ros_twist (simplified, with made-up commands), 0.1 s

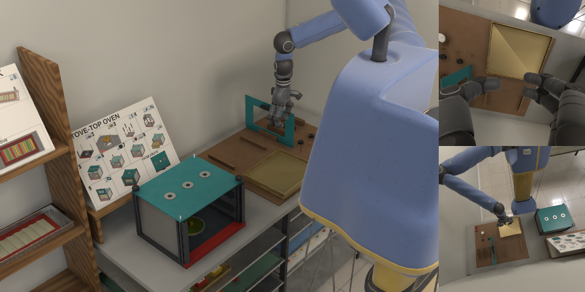R 644 -378 262, 0 1 -100, -18 98 1, 39, tips 0 -31 158, 15 30 160, -15 30 161. Base. Camera -582 1253 1440, 59 -60 -54, -72 -69 -2

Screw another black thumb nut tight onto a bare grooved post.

twist: {linear: {x: 0.073, y: -0.285, z: -0.022}, angular: {x: 0.01, y: 0.01, z: 0.68}}
gripper: {position: 0.039}
thumb: {thumb_x: 0.000, thumb_y: 0.000, thumb_z: 0.000}
index: {index_x: 0.000, index_y: 0.000, index_z: 0.000}
middle: {middle_x: 0.000, middle_y: 0.000, middle_z: 0.000}
cmd_vel: {linear: {x: 0.000, y: 0.000}, angular: {z: 0.00}}
